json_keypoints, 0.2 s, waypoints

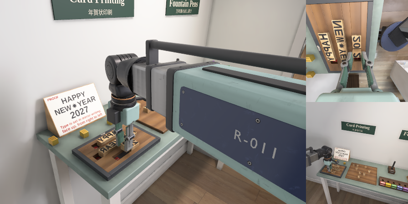R 304 -492 50, 0 -1 -100, -71 70 -1, 23. Base. Camera 294 6 434, -12 -89 -44, -99 11 5
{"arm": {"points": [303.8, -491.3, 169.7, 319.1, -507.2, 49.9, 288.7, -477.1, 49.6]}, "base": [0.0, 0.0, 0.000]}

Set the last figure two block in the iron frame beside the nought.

{"arm": {"points": [301.1, -492.7, 153.2, 308.3, -500.6, 33.2, 294.1, -486.5, 33.1]}, "base": [0.1, 0.0, -0.001]}
